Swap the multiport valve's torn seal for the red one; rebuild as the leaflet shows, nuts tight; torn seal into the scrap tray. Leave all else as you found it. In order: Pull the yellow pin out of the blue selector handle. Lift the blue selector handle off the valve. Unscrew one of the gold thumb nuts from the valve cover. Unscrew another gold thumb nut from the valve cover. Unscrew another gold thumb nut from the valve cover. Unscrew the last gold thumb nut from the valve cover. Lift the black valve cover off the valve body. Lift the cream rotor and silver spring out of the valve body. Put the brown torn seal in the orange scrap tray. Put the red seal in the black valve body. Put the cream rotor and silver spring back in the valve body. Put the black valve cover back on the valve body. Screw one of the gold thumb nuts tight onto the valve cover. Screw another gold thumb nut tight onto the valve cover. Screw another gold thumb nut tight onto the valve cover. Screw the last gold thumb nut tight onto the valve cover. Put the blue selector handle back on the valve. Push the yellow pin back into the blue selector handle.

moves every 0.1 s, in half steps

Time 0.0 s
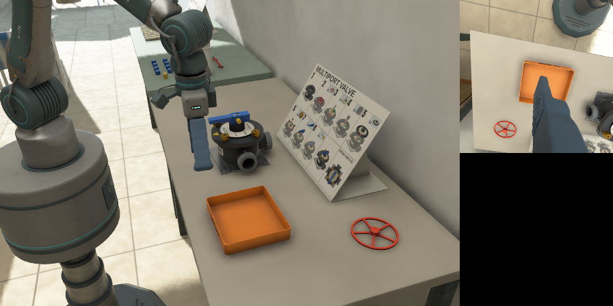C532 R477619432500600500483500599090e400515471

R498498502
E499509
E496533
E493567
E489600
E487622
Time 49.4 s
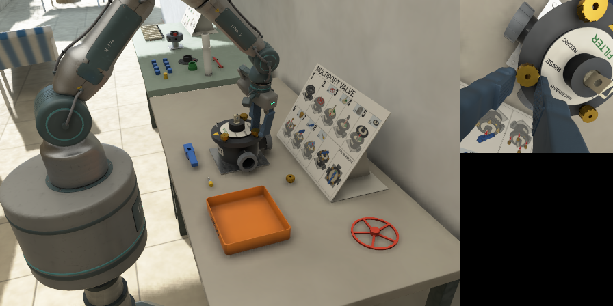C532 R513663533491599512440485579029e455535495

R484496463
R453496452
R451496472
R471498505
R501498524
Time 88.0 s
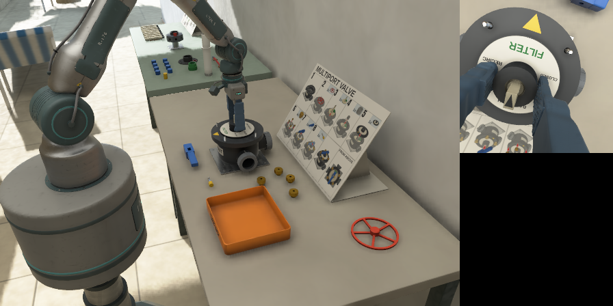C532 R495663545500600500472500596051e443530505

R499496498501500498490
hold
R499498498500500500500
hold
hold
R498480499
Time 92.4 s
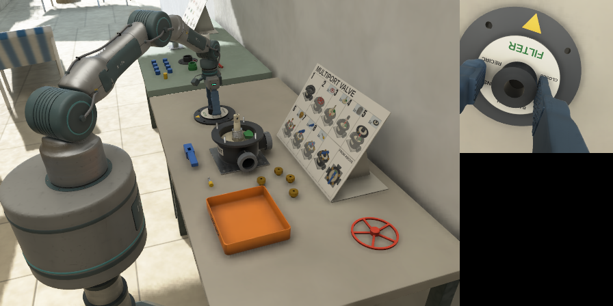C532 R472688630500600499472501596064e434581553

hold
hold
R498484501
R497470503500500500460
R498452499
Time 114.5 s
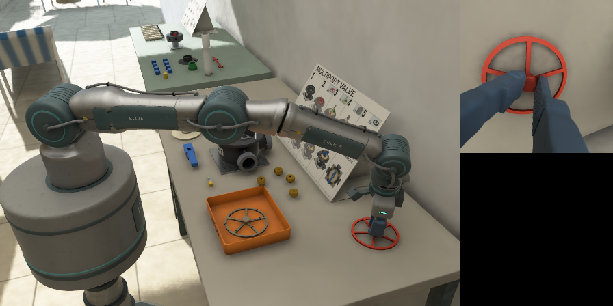C532 R586689443506598520530479593015e490604447

hold
hold
hold
hold
hold
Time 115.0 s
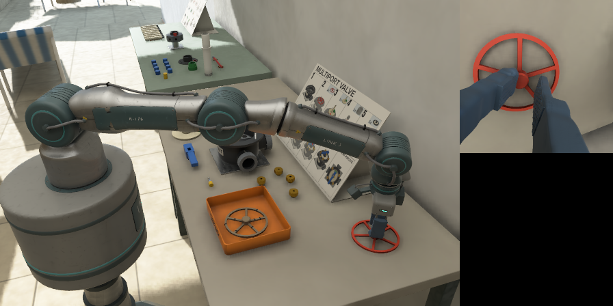C532 R586688443506598519530480593026e491605447

R493500503
R491492504502500499503
R491486499
R491482493
R494492492
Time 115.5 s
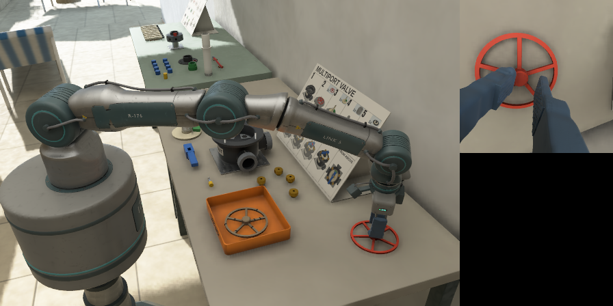C532 R585686442506598520530479593029e490600446

R495504493
R495514498
R494514501
R494510501
R493506499
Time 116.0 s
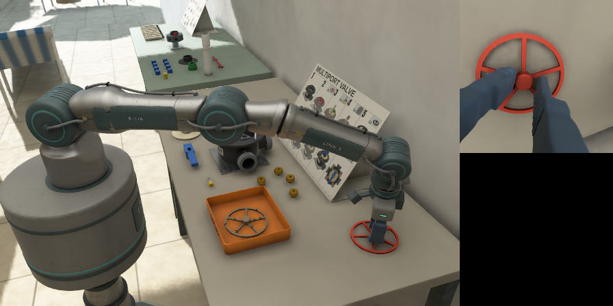C532 R586690441506598520530479593029e490604445

hold
hold
hold
R491500499
R488502497500500500496
hold
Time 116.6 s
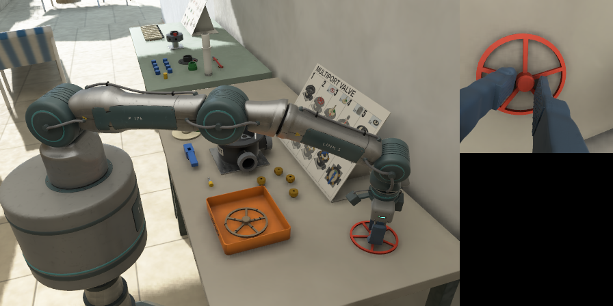C532 R585690440506598520530479593028e490603445

hold
hold
R494500502500500500490
hold
hold
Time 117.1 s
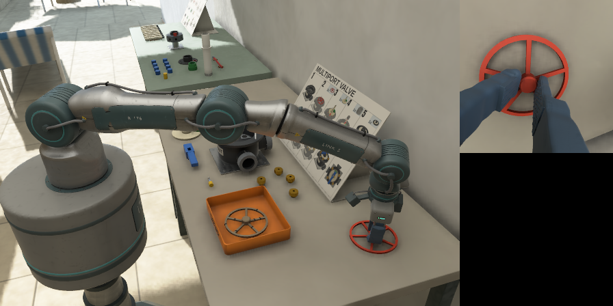C532 R584691440506598520530479593022e490603445

hold
hold
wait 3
R494486502
R493470505
R483450520
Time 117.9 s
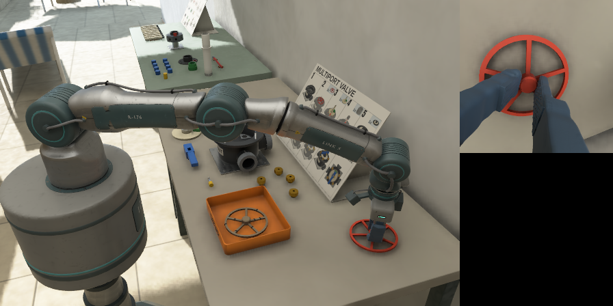C532 R584688440506598520530479593022e490600445

R464442539500502500504
R451432553499504498500
R445432563500506500500
R443430567
R443434566499504503500
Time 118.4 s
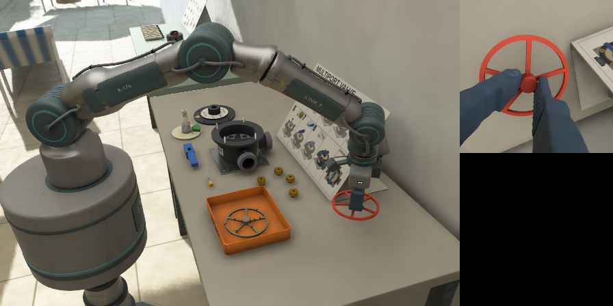C532 R573672454508598520533479592022e483567452

R440440570501506502500
R438450574501506502500
R435464579501506502500
R432478582501506502500
R431486584501506502500
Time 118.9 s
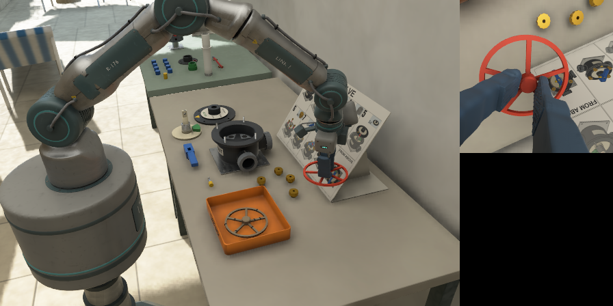C532 R556661474508598519538479590022e471546463

R430486584500504500500
R430488583500504500500
R429488582501506502500
R432488581501506502500
R433488582501506502500
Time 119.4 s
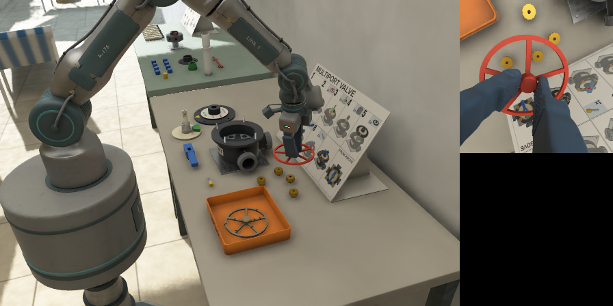C532 R538659496509598518543479588022e459534474

R431488582500506500500
R429488583500506500500
R429492582501506502500
R430494583501506502500
R433498582503506501500
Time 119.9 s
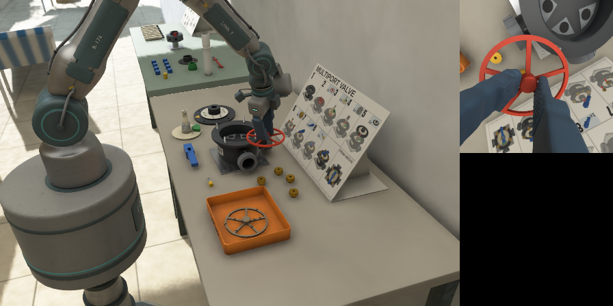C532 R519657518510598518549480585022e448527485

R430500581503506500500
R430500580501506502500
R433502577501506502500
R444508565
R458516548502504499500
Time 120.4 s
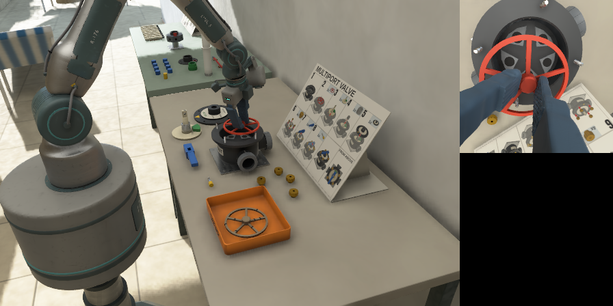C532 R502658539511598517553479582022e440524495

R479526524
R491532505501500502500
R497522497
hold
hold
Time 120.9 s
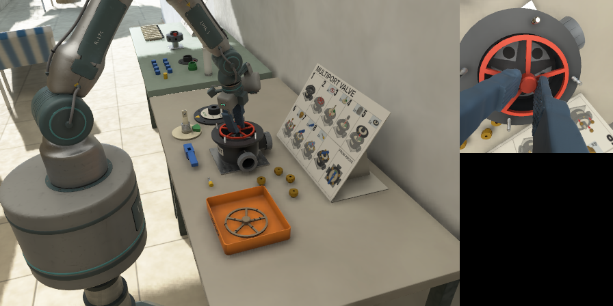C532 R499664542511598518554479582022e442527498

hold
hold
hold
R500498497
R501498494
R501498494
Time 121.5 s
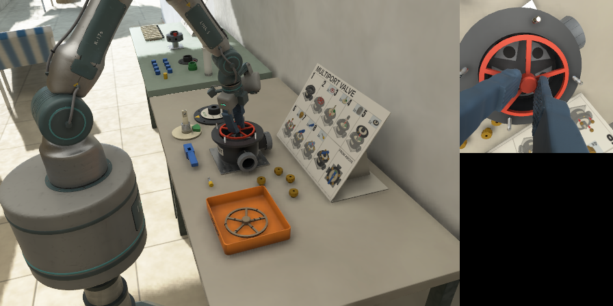C532 R499664542511598518554479582022e442527498

hold
R500496497
hold
hold
R497504497
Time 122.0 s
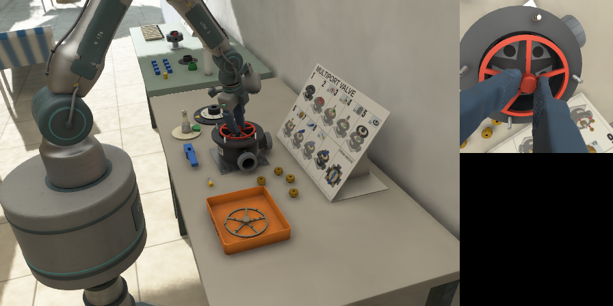C532 R500664542511598518554479582022e442527498

R497512497
R497520497
R498524497
R498526497
R499526498
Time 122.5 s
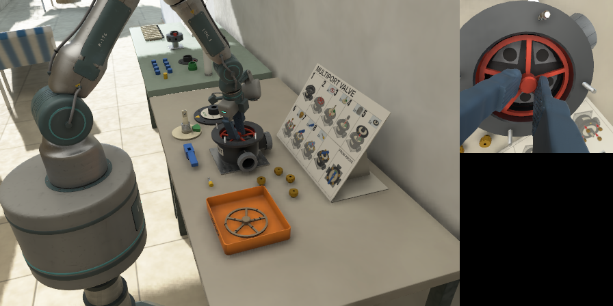C532 R499671542511598518554479582022e445530500

R499522498
R499518498
R498514497
R497510497
R499504498
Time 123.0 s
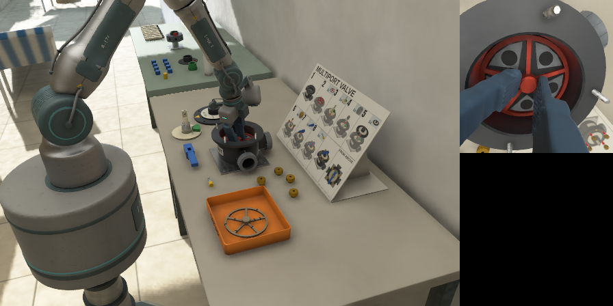C532 R499675542511598518554479582022e448533502

R499504498
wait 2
R499500498
R499498498500500500510
R499498498500500500504
hold
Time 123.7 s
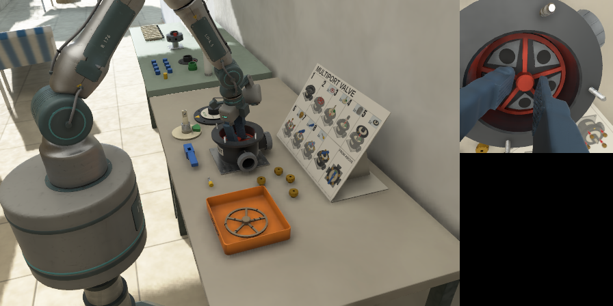C532 R500675542511598518554479582030e448533502

hold
hold
hold
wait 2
R499484498
R498468501500500500497
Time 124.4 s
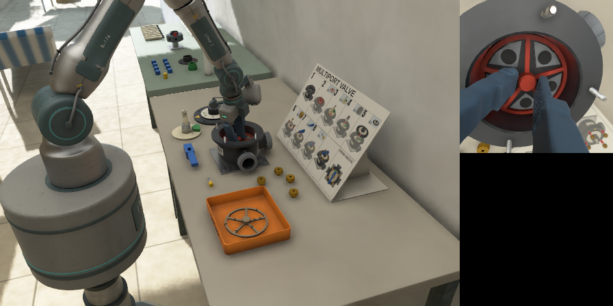C532 R500674542511598518554479582026e448532502

R497450502
R489442509500496500500
R469442525497486500500
R448448543494476502500
R432462557492470503500
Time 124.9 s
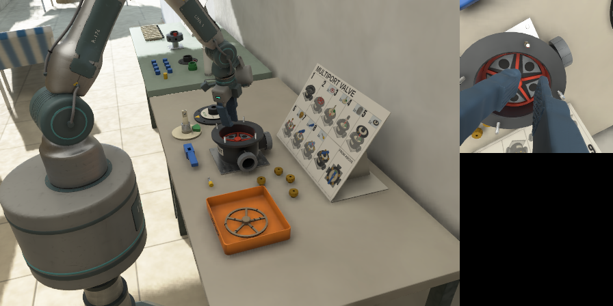C532 R492660549508598516543482588023e438525500

R425478565493466504500
R419494569491462505500
R420502570491462504500
R419506570492462503500
R419508570492464502500
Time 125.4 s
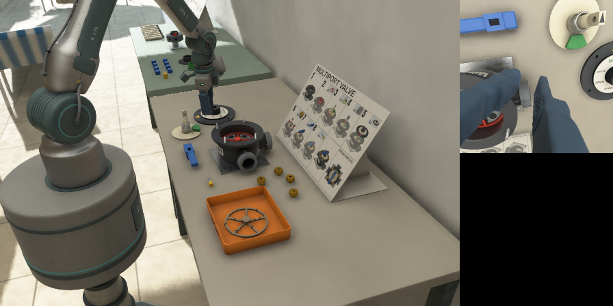C532 R473659566502600509514490599023e429526510

R419510568492464501500
R419510567492464501500
R422508567492464500500
R429506561494466500500
R444506548496474500500
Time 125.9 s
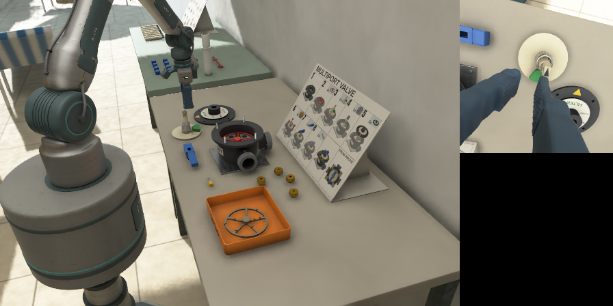C532 R451663586500600501479500598023e421531524

R461502531498482500500
R478500513
hold
hold
hold
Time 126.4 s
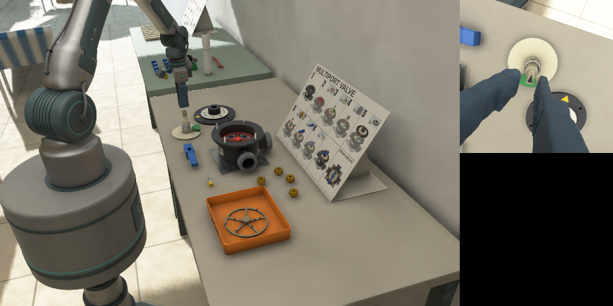C532 R447663589500600500473500596023e419532527

R500514500500498500500
R500532500
R498540499
R499536498
R497526495
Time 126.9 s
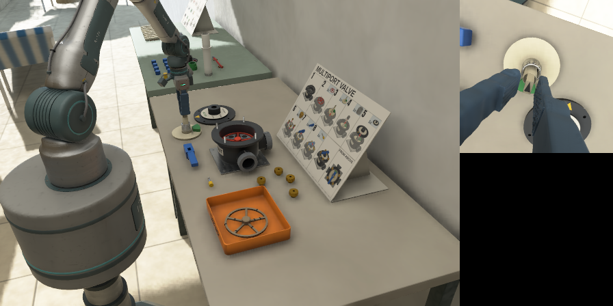C532 R447672589500600499472501596023e421537531

R500514494
R500504492
R501500490
hold
hold
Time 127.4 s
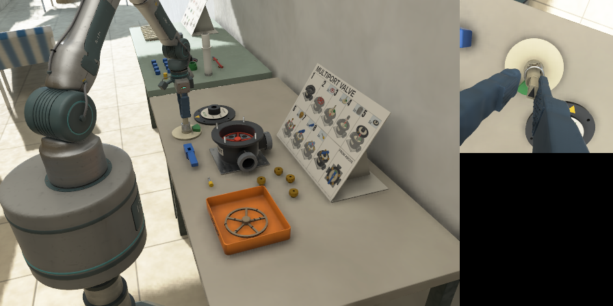C532 R448673588500600500472500596023e421537531

R499498498500500500477
hold
hold
hold
hold
hold
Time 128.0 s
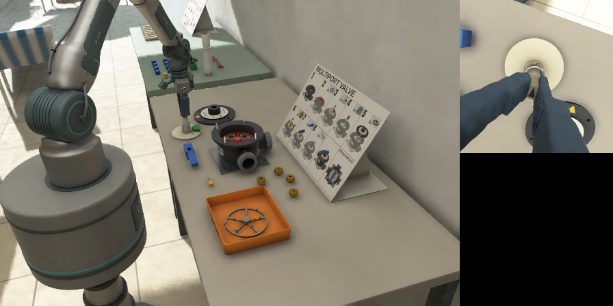C532 R448674588500600500472500596009e421537531

hold
hold
R499484498
R501468496
R515450484
R531438465
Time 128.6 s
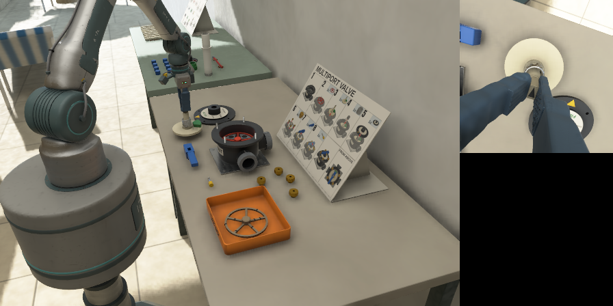C532 R450667586500600500472500596009e421534528

R545430453
R551426448
R553426447
R553426447
R553428447
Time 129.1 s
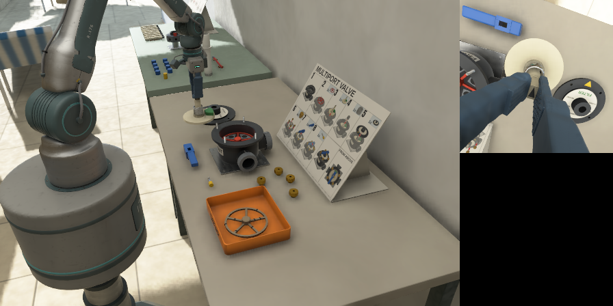C532 R464648573500600500472500596009e422524513

R553432445
R560450438
R566472432
R571490427
R571498427
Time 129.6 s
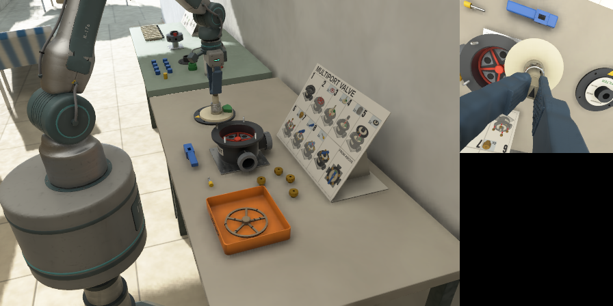C532 R482640555500600500472500596009e426520501

R571500427498500499500
R568502430
R554508443
R540516457
R519526476
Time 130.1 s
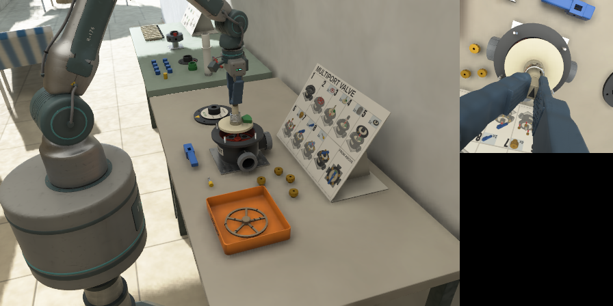C532 R497643541500600500472500596009e434522497

R505532491
R499520498
hold
hold
hold
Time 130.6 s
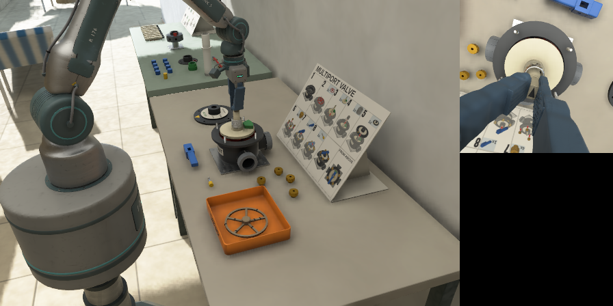C532 R497647541500600499472501596009e436523498

hold
R498502499
R498508499
R498516499
R499518498
R497520497
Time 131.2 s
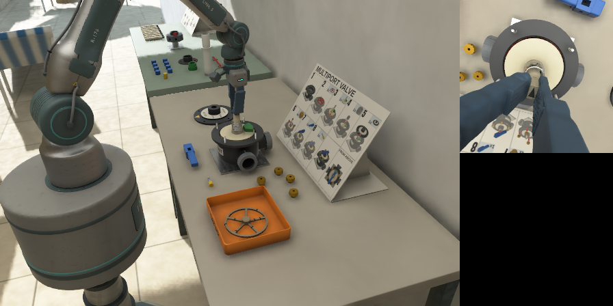C532 R497651541500600499472501596009e438525499

R497520497
R499520498
R499516498
R499512498
R499506498
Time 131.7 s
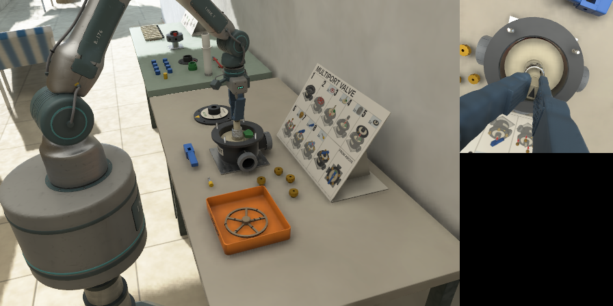C532 R497656541500600499472501596009e440527501

R499502498
hold
hold
R499498498
R499498498500500500515
hold
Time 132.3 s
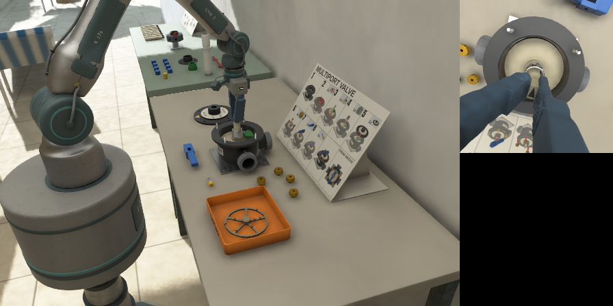C532 R497657541500600500472500596014e441527501

hold
hold
hold
hold
R497486503
R496472507500500500539
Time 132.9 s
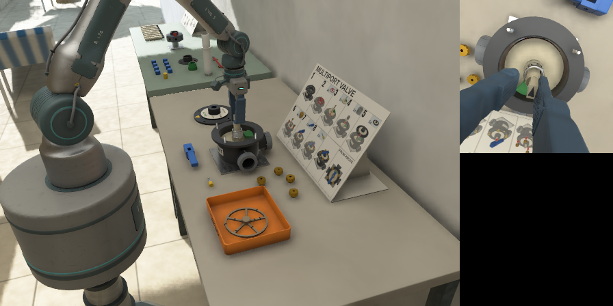C532 R497656541500600500472500596025e440527501

R495456511
R493448517
R486464542
R477486572
R472506594
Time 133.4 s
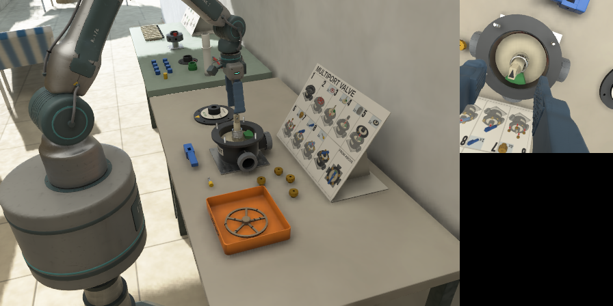C532 R494648551500600499472501596064e436526503

R471516600
R469524597
R470530595
R470536593
R472538594
